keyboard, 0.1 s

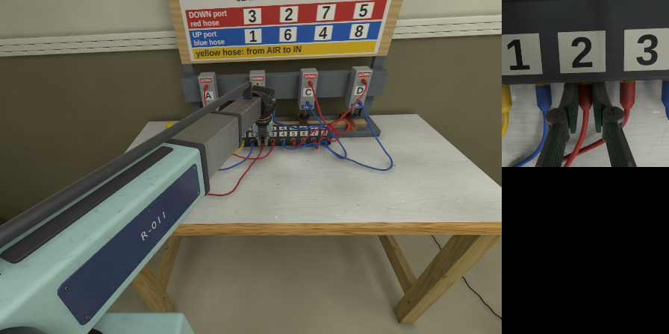R 24 521 819, 1 95 33, 100 0 -3, 14. Base. Camera 563, -3 62 78, 100 5 0

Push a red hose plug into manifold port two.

> x14
